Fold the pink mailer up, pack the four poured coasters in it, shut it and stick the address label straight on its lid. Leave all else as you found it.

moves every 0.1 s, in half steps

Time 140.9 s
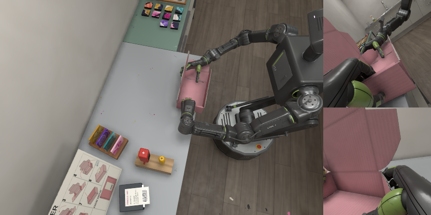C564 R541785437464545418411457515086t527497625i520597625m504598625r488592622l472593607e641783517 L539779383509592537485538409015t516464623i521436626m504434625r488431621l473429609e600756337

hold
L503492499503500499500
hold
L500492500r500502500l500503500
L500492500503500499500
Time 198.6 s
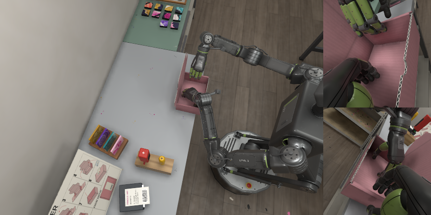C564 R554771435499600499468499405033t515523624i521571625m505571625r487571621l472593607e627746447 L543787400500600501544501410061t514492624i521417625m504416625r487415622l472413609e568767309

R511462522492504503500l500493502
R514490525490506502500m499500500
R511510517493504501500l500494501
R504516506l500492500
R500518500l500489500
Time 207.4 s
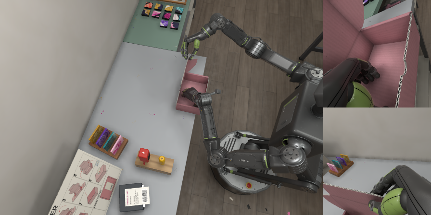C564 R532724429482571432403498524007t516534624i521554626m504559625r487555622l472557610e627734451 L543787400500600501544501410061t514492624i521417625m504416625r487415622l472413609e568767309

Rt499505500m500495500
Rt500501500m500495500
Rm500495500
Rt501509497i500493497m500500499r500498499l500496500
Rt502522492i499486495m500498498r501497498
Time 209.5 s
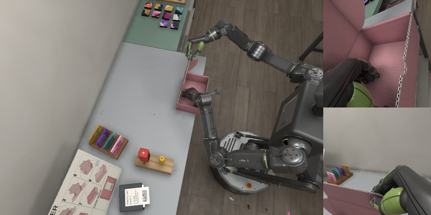C564 R535724428466568436406475523000t516540624i522552626m503552624r488550621l472549610e636747455 L543787400500600501544501410061t514492624i521417625m504415625r487415622l472413609e568767309

R525516495516500557500i497475488m501493497r500497499
R522522496516500557500
R520528497516500557500t501531484i497473487
R517534497517500556500
R513538497515500555500
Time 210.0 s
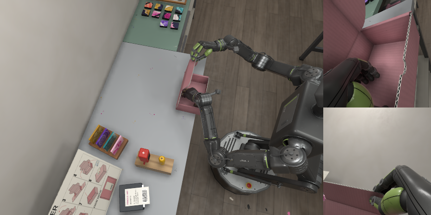C564 R541726426431545444438423515000t517541624i521554627m504551624r487549621l472549610e649769452 L543787400499600501544501410061t514491624i521416625m504415625r487415622l472413609e568767309

R509540500514502552500e515580431
R504542502513502549500t500530485m501493496r501497499e495580405
R502544501513500549500
R501544503513500549500
R499542502512502551500e466528413
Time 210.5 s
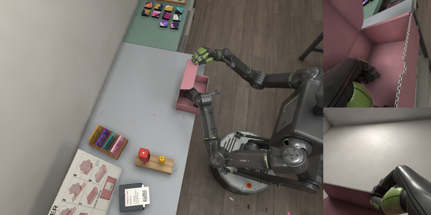C564 R544733426416514447481402503000t516541624i521553626m505553625r487551622l472549610e647787429 L543787400499600501544501410061t514491624i521416625m504415625r487415622l472413609e568767309

R496540503512502551500
R495538504512500551500
R493536505511500548500
R492534503511500548500e454466501
R494518504504500522500e485482517
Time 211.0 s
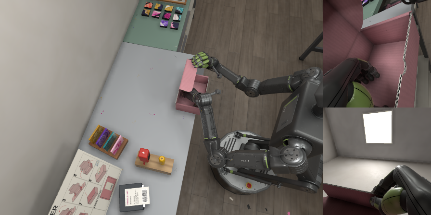C564 R543740426418479448529405492000t516541624i521552626m505553625r487552622l472549610e636784419 L543787400500600501544501410061t514491624i521416625m504415625r487415622l472413609e568767309

R498494504494500477500
R503476504486500444500t500530484r501493497
R504468502483500433500
R500466504483500433500
R495470504484500440500
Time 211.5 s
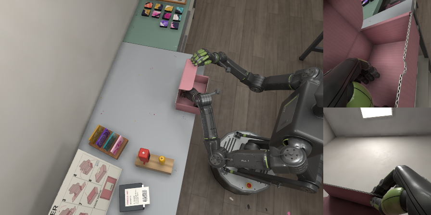C564 R543734426415510448487401502000t515540624i521552626m505552624r487552622l472549610e648787431 L543787400500600501544501410061t514491624i521416625m504415625r487415622l472413609e568767309

R494472504484502447500t501531484i498476488
R493476505486502452500
R493478505488500458500t500526488i498481491m500494497r501495498
R495486504492502471500t500510496i499493497m500498499r500498499
R498496504t500499500i500501500m500501500r500501500l500501500
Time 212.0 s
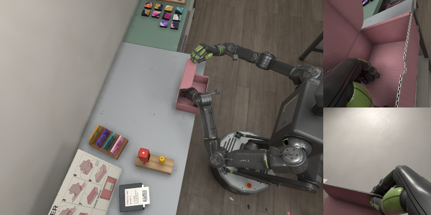C564 R542730426424537446450414512000t516539624i522552626m504552624r487551622l472549610e656767457 L543787400500600501544501410061t514492624i521417625m504415625r487415622l472413609e568767309

Rt500497500i500503500m500503500r500503500l500503500
R498500504498500499500t499496500i500505500m500505500r500504500l500505500
Rt499485500i500517499m500512500r500517500l499522501
Ri499517500m500514501r501513499l500520500
Rt500491500i500512499r501508499l501514499
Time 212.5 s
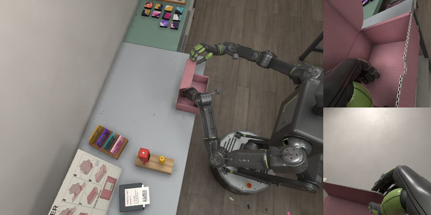C564 R542730427425537446449415513024t515527625i521567626m504564625r487565622l471567610e656767457 L543787401500600501544501410061t514492624i521417625m504416625r487415622l472413609e568767309

Ri500503500r500505499l501505499
hold
Rr500503500
hold
R503498499t500496500i500503500m500504500r500504500l500504500
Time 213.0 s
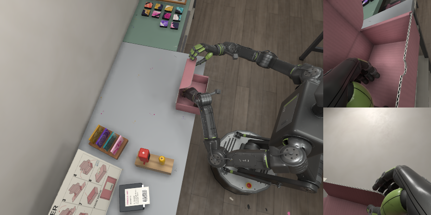C564 R542730427425537446449415513030t515524624i521570626m504569625r488570621l472572609e656767457 L543787401500600501544501410061t514492624i521417625m504416625r487415622l472413609e568767309

R519490512t500492500i500507500m500508500r500508500l500508500
R538480526t500493500r500507500
R548474533
R548476533
R549474532
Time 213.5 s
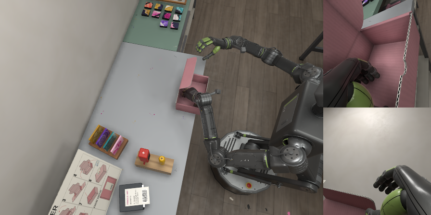C564 R553725435425537446449415513045t515517624i521577626m504577625r487578621l472579610e664765461 L543787401499600501544501410061t514492624i521417625m504416625r487415622l472413609e568767309

R545476530
R528484519
hold
R500498500
hold
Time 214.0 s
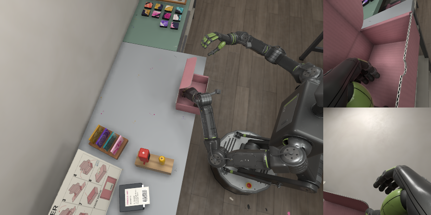C564 R558722438425537446449415513045t515517624i521577626m504577625r487578621l472579610e670764464 L543787401500600501544501410061t514492624i521417625m504416625r487415622l472413609e568767309

L501520494
L496504491
L492486489499494502500
L493478501502474505500
L501478521507454508500t500501500i500499500
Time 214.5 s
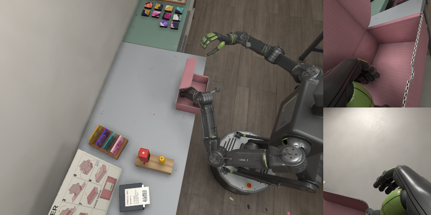C564 R557722439425537446448415513045t515517624i521577626m504577625r487578621l472579610e670764464 L541784401498600502555503417060t515490624i521416625m504415625r487415622l472413609e568766310

R505496496 L506486532508440511500
L507492539508432511500
L506496541510428512500
L504496540509430513500
R500498496 L495496531506446510500e522486567
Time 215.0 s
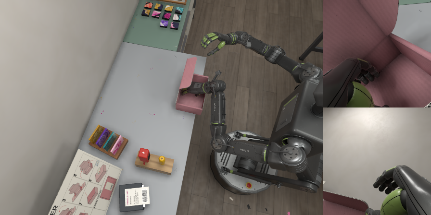C564 R558722439425537446449415513045t515517624i521577626m504577625r487578621l472579610e670764464 L542783412486599505593515465061t515491624i521415625m504415625r487415622l472413609e575768327

L484496523504468506500
L466498514503486504500
L453498512501496503500
L444498512
L444498512e483460511
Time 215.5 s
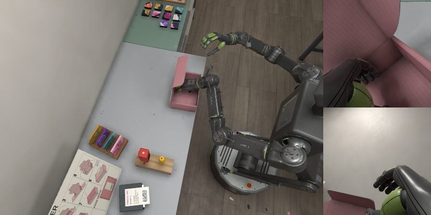C564 R557722438425537446449415513045t515517624i521577626m504577625r487578621l472579610e670764464 L530783417483598504595517475061t515491624i521415625m504415625r487415622l472413609e575763335

L444496512e479452510
L447492511e481450511
L483468503e484462505
L525436490
L548420484
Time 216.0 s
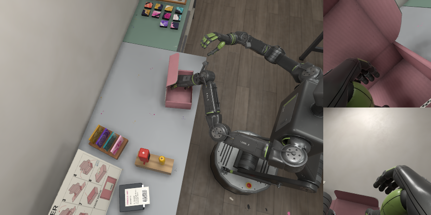C564 R557722439425537446449415513045t515517624i521577626m504577625r487578621l472579610e670764464 L526775418483598504595518475061t515491624i521415625m504415625r487415622l472413609e570752336

L551420483
L553422484
L550426485
L534450490
hold
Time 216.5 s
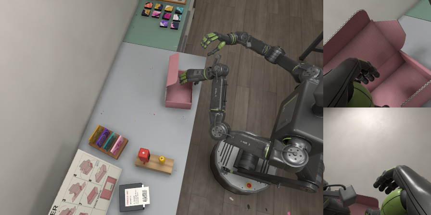C564 R558722439425537446449415513045t515517624i521577626m504577625r487578621l472579610e670764464 L537758415482598505595518475061t515491624i521415625m504415625r487415622l472413609e569748336

hold
L500498496
R500500496503498499500t500496500i500504500m500504500r500503500l500504500 L500498491503500499500t500502500i500498500m500498500r500497500l500498500
R488520487519490485500t500492500i500508500m500508500r500508500l500508500 L486498452522498496500e481530441
R475542478538478470500r500507500 L471500407544498493500e466554377
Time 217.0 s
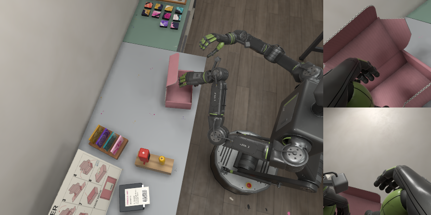C564 R557725438428544445445417506052t515513625i521580626m504581625r487581621l472584610e668762464 L536758412484598511595518476063t515492624i521414625m504414625r487413622l472411609e567750331

R466554469548472464500 L463502378551498492500e475568346
R463558467550472460500 L468504374547498491500e497568348
R461562471550472460500 L471502377545498487500e514558354
R458564472550474463500 L470500383543500486500
R451568468550474463500 L462500386540500482500
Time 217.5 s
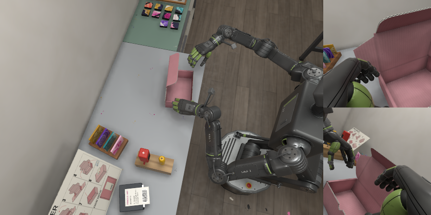C564 R546745430469588465425455452060t515509624i521585626m504585625r487585621l472587610e648748463 L526758378493583555598517486064t515493624i521413625m504414625r487412622l472411609e567766290

R443570466551476461500 L450498391540500480500
R440564472546480467500 L441494418533498479500
R442554477537484472500 L436490449526498480500
R446550483532486476500 L439488469523498481500
R465532489522492484500 L460490482516498486500
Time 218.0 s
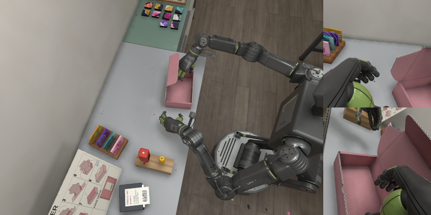C564 R532761426498600496428496431060t515509624i521585626m504585625r487585621l472587610e621732444 L512756362506566575599502490064t515493624i521413625m504414625r487412622l472411609e573769273

R491510495509498496500
hold
R505498503
L504498502
R501500498500500500500
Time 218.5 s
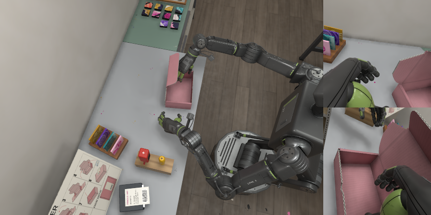C564 R531763425500600500428500430060t515509624i521585626m504585625r487585621l472587610e619731441 L510756362507564576600500490064t515493624i521413625m504414625r487412622l472411609e573768273

hold
hold
R506496501 L504498505
hold
hold
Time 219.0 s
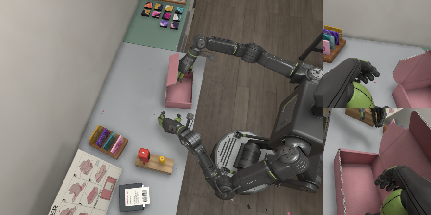C564 R531763425500600500428500430060t515509624i521585626m504585625r487585621l472587610e619731441 L510756362507564576600500490064t515493624i521413625m504414625r487412622l472411609e573768274

hold
R490544502
R479588505
R482598504
R489580503 L501498503
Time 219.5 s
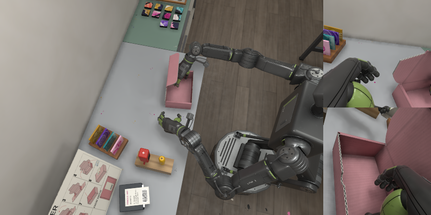C564 R527780426500600500428500430060t515509624i521585626m504585625r487585621l472587610e616736436 L510756362507564576600500490064t515493624i521413625m504414625r487412622l472411609e573768274

R496560503 L497496510500498500500
R502542501 L491496518499496502500
R503526499 L484498528499494502500
R504518502 L479498532500492500500
R504518502 L483498538500490500500
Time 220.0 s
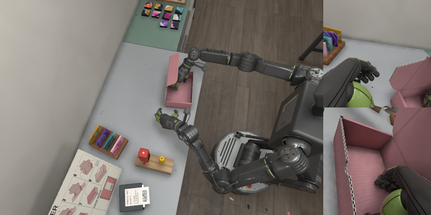C564 R526787426499600500429500430061t515508624i521584626m505584625r487585621l472587610e615739432 L506756368503564577600500495064t515493624i521413625m504414625r487412622l472411609e570768280

R504522502 L489498544500492500500
Rm499501500 L503500551
R505524503 L522498554
Rt500502500 L539498533
Ri500502499m500502500 L548498511
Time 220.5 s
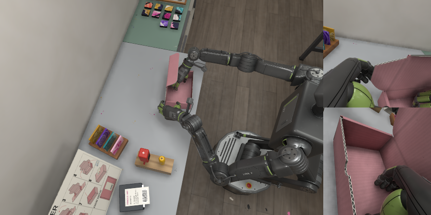C564 R526788426499600500429500430061t515507624i521584626m504584625r487585621l472587610e614739431 L510755379501564577600500498065t515493624i521413625m504413625r487412622l472411609e569769289

L552500504500498500500
Rt500503501m500502501 L553498511500496500500e508510497
R505522503 L549498527500492500500
Rt500504501i500502501 L544498541500486500500
Ri500500501 L539498551498480499500
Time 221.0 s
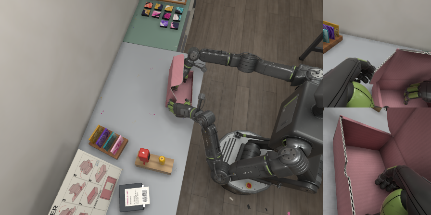C564 R526788426500600501428500430063t515507625i521586625m504584625r487585621l472587610e614738431 L522756384494564576600500508067t515493624i520410625m504413625r487412622l472411609e572773292

Rt500505500 L532498557498478499500i500504501
Rt500504500i500497500m500501501 L520498557500476500500i501505501
Rt500508500i500494500m500499500 L510500555499472502500i501506501
Rt501513500i500491500m500497500 L507500553499470502500e504490572
Ri500493500 L503500542500474500500i501506500e498482553
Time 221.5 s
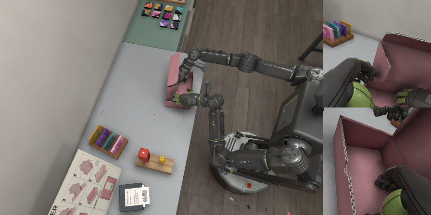C564 R526787426500600500428500430061t515508625i521583625m504583625r487585621l472587610e614738431 L525756397474564572594500534065t515493624i520414626m504413625r487412622l472411609e573773310

Rt500511500i500495500m500498500 L497498496500504500500e490492484
Rt500508500i500497500 L492500446500534500500i501502500e487502410
Rt500506500i499500500m500501500 L481500418500548500500i501500500
R503520499t500504500i500501500m500502500 L474498415501548498500i501498500
R504502500t500503500 L482496412501534498500i500497500
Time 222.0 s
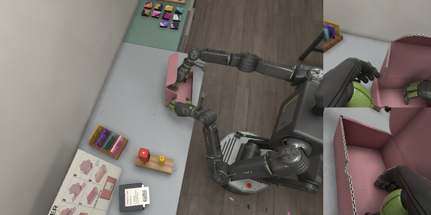C564 R526787426500600501428500430057t515509625i521581625m504582625r487585621l472587610e614738431 L522756381497564576600500505064t515493624i522416626m504413625r487412622l472411609e571772291

R506480501t500503500i500502500 L494496411500520500500
R514440498t500501500i500502500e519488537 L504496435i499498500
R526404498t500497500i500503500m500501500 L510494463
R534390499i500502500 L510496485i500499500
R532396498
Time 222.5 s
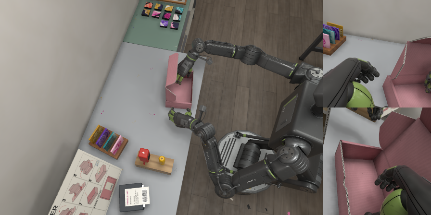C564 R531768426500600500428500430060t515510625i521584625m504584625r487585621l472587610e619735441 L523756369501565576600500499065t515493624i521413626m504413625r487412622l472411609e574770275

R519434498
R507478499
R503498499
hold
hold
hold
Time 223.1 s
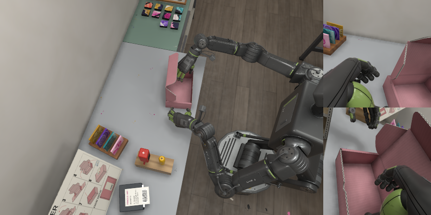C564 R532763425500600500428500430060t515509625i521585625m504584625r487585621l472587610e620732443 L522756369501565576600500499065t515493624i521413626m504413625r487412622l472411609e574770275

R504498500
R504498502 L504496500
R504498502
L502496501
hold
hold
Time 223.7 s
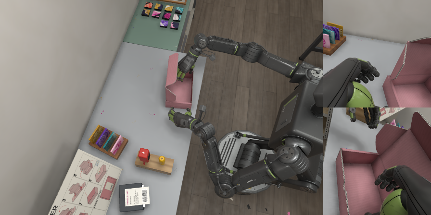C564 R532763426500600500428500430060t515509625i521585625m504584625r487585621l472587610e620732443 L522755369501565576600500499065t515493624i521413626m504413625r487412622l472411609e573770276

R496502491499522506500t500503500i500498500m500499500r500496500l501496500
R488506480496544512500t500513499i500493500m500497500r500494500l501494500
R486508475495550515500t500504500i500495500m500495501l500496500e530530529
R484508474495550515500t500504500i500490500m500490500r500495500l500492500e523520521
R484508474495552515500t500503500i500495500m500494500r500495500l500497500
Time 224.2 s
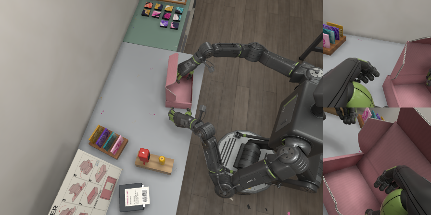C564 R528765420489599499408489464045t515516624i521576625m504577625r487578621l473579610e626738449 L523755369501565576600500499065t515493624i521413626m504413625r487412622l472411609e573771276

R483508471495552515500t500510500i500490500m500491500r500490500l500492499
R485508472495550515500i500495500m500495500r500495500l500497499
R484512474495546518500t500503500i500495500m500495500r500495500l500496500
R483520480496538521500t500503500i500496500m500495500r500495500l500495500
R484532487497528523500i500498500m500499500l500494500
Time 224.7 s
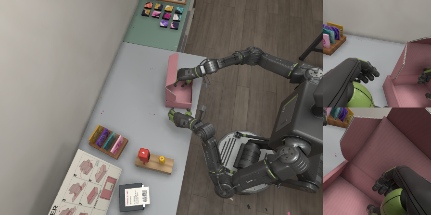C564 R523768414474596502404474501029t515524624i521568625m504569625r487570621l473573609e626744447 L522755369501565576600500499065t515493624i521413626m504413625r487412622l472411609e573770276

R482546495500516527500t501514496i500493498m500497499
R482554500502506528500t500504499i500497500m500498500
R482552504502502526500t501513496i500493498m500495499
R482544504502500523500t499498501i500501500m501500500
R478528504502500514500t500508498i500496499m500498499
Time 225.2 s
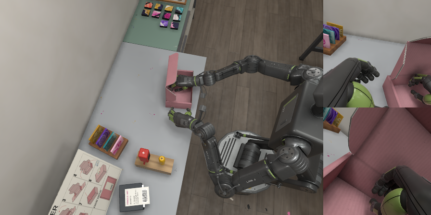C564 R516782413451587504413451508013t516535622i521562624m504565625r487566621l473568609e630758444 L522756369501565576600500499065t515493624i521413626m504413625r487412622l472411609e573770276

R470514505t499492503i500505502m500501501
R458502503
R450500506i500504501
R445498506e456468462
R445496506
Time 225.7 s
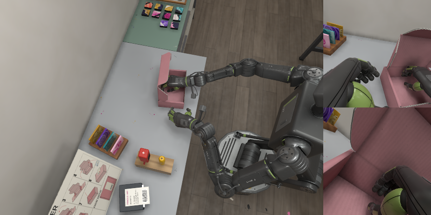C564 R504784414451587505414450508021t515529625i521565625m504565625r487566621l473568609e622755435 L522756369501565576600500499065t515493624i521413626m504413625r487412622l472411609e573770276

R444496505t500499500
R451492504
R492458503
R537424499
R561402500
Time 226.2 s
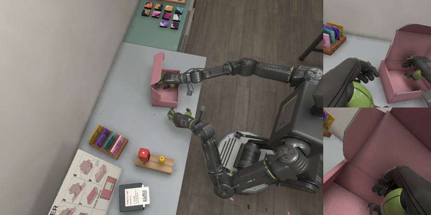C564 R499773414450587505414450508022t515528625i521566625m504566625r487566621l473568609e617748432 L522756369501565576600500499065t515493624i521413626m504413625r487412622l472411609e573771276

R572394496e534470569
R564410494
R536452496
hold
hold
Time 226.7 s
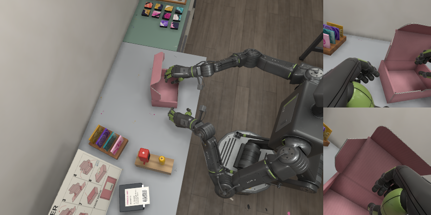C564 R509759414450587505414450508022t515528625i521566625m504566625r487566621l473568609e622743443 L522756369501565576600500499065t515493624i521413626m504413625r487412622l472411609e573770276

hold
hold
hold
R504496502
R502496501
hold
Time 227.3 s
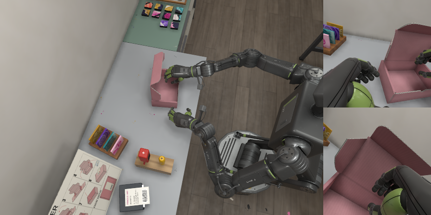C564 R509759414450587505414450508022t515528625i521566625m504566625r487566621l473568609e622743443 L522755369501565576600500499065t515493624i521413626m504413625r487412622l472411609e573770276

hold
hold
R548492525 L493482456483504503500t500495501i500504500m500505501r500505500l500503500
R594488550 L483468410463506506500t500494500i500510500m500510500r500511500l500509500
R614490563 L481460392456506507500i500510500m500505500l500509500
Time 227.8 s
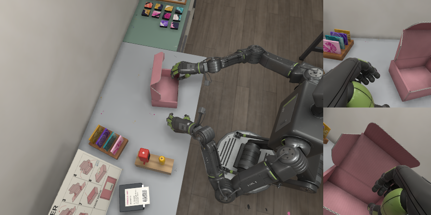C564 R521757420450586505414450508022t515528625i521566625m504566625r487566621l473568609e630745451 L520752356501577564600502496054t515489624i521420626m504420625r487420622l473418610e571764270

R613496560e597506574 L480462393456506507500t500491500i500508500m500509500r500508500l500507499
R609500560e601498567 L478464394456506507500t500490500i500506500m500505500r500505500
R609502560e607498559 L478468401459506506500t500489500i500506500m500510500r500506500l500504500
R610504558e613496551 L488480440474504502500t500491500i500506500m500505500r500506500l500506500
R602502555500498500500e611488541 L499490479t500497500i500506500m500505500r500506500
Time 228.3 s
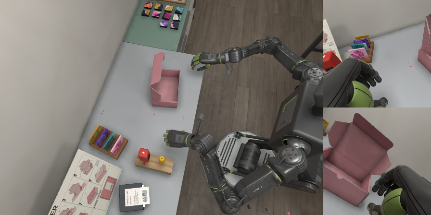C564 R547758435450586505414450508022t515528625i521566625m504566625r487566621l473568609e658745468 L515746333500593537599504491032t515476624i521429626m504430625r487428622l473425609e570749259

R565502535 Li500501500m500501500l500505500
R525500513 Lt500494498i500505499m500503499
Lt500498500i500501500m500502500
Lt500494499i500505499m500502500
Lt501489497i500506498m500503499
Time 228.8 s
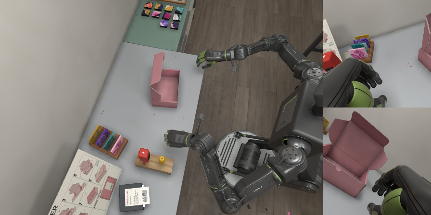C564 R555758440450587504414450507022t515528625i521566625m504566625r487566621l473568609e667744471 L515746333500593536599504490024t515472624i521434625m504433625r487432622l473430609e570749259

R504498500 Lt500502500i500499500m501500500
Lm500499500
R502500501 Lt499508502
hold
hold
R503498499
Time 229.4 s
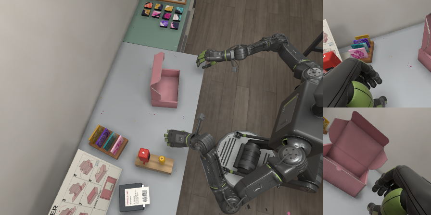C564 R555758440450587504414450507022t515528625i521566625m504566625r487566621l473568609e668744471 L515746333500593536599504490026t515474624i521433625m504433625r487432622l473430609e570749259

hold
R503494499 L503492499
R503482499e500484500 L503482499e499482497
R503466499e500466500 L502466501e501466498
R502452501e500454500 L500452500e500454500
R502446501e497452501 L503446499e498452504
